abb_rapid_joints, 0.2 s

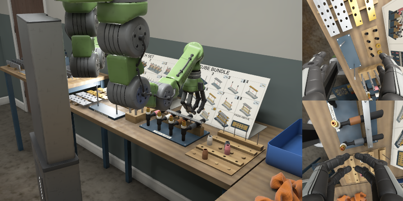R joints -29 5 51 59 106 159 132, 492 12 1009, 0 -6 -100, 100 8 0, 10, tips 18 -14 145, 18 13 144, -18 12 144, -18 -11 144. L joints 61 -5 79 43 110 159 -135, 301 588 1069, 0 0 -100, 100 -9 0, 126, tips 18 74 147, 18 -74 147, -18 -74 147, -18 74 147. Torso joints 808. Base. Camera -263 -995 1529, 44 82 -35, 88 -48 0
T_ROB_R: MoveAbsJ [-28.6,5.5,50.6,59.2,106.3,159.5,132.1], vmax, fine, tool0;
T_ROB_R: g_MoveTo 10.5;
T_ROB_R: Set_thumb [18.3,-13.8,144.8];
T_ROB_R: Set_index [18.4,12.6,144.5];
T_ROB_R: Set_middle [-18.4,12.1,144.5];
T_ROB_R: Set_ring [-18.4,-10.8,144.3];
T_ROB_L: MoveAbsJ [60.5,-4.6,78.8,42.7,110.2,159.1,-135.4], vmax, fine, tool0;
T_ROB_L: g_MoveTo 126.1;
T_ROB_L: Set_thumb [18.4,74.0,146.6];
T_ROB_L: Set_index [18.4,-74.1,146.5];
T_ROB_L: Set_middle [-18.4,-74.1,146.5];
T_ROB_L: Set_ring [-18.4,74.1,146.5];
Set_torso [807.5];
Set_base [0.0,0.0,0.0];

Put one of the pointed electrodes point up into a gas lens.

T_ROB_R: MoveAbsJ [-29.0,12.0,45.9,55.5,111.7,148.1,116.8], vmax, fine, tool0;
T_ROB_R: g_MoveTo 1.9;
T_ROB_R: Set_thumb [18.3,-7.8,142.8];
T_ROB_R: Set_index [18.4,3.6,141.5];
T_ROB_R: Set_middle [-18.4,3.1,141.5];
T_ROB_R: Set_ring [-18.4,-1.8,141.3];
T_ROB_L: MoveAbsJ [60.6,-4.8,79.1,42.7,110.2,159.2,-135.6], vmax, fine, tool0;
Set_base [0.1,0.0,0.0];
